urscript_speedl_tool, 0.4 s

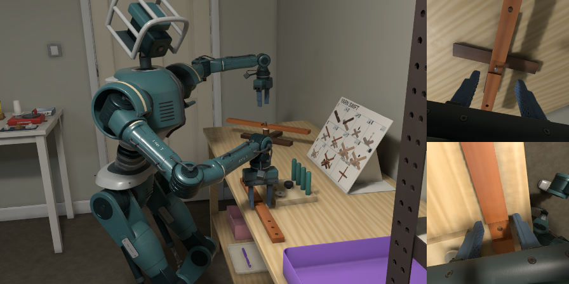R 136 633 1292, 0 100 -1, -99 0 -15, 48. L 230 463 2049, 1 100 0, 59 0 81, 58. Base. Camera 659, -1 31 95, 100 3 0

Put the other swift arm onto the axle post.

speedl(in_tool([0.000, -0.001, 0.023, 0.00, 0.00, 0.00]), a=5) # right
rq_move(144) # right
speedl(in_tool([0.000, 0.000, 0.000, 0.00, 0.00, 0.00]), a=5) # left
rq_move(121) # left
set_base([0.000, 0.000, 0.000])
